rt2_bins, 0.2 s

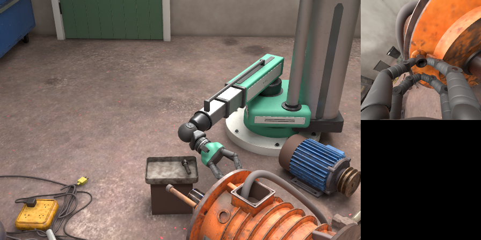R 236 750 281, -70 66 -25, 63 42 -65, 17, tips 19 -16 146, 18 17 147, -18 5 143, -18 -5 143. Camera 349 1907 1184, 6 -86 -51, -100 -6 -1

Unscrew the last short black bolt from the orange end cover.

0 128 129 128 130 127 129 214 128 121 130 128 139 131 128 135 131 128 120 131
